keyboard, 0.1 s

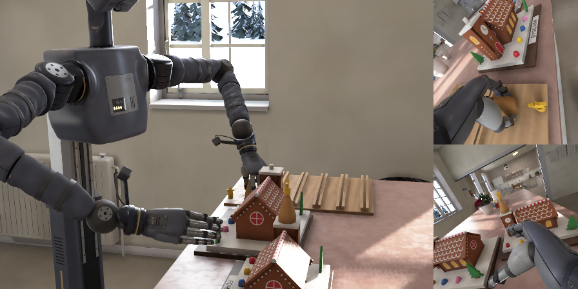R -53 456 1210, 57 44 69, 81 -20 -55, 96, tips 15 -12 123, 21 106 124, 4 106 125, -13 107 122, -28 104 102. L 104 552 1738, 0 100 0, -37 0 93, 36, tips 15 -20 124, 24 -70 125, 6 -72 125, -9 -40 60, -20 -39 55. Base. Camera 1480, 0 22 98, 100 2 0

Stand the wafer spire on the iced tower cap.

L> r1 x15
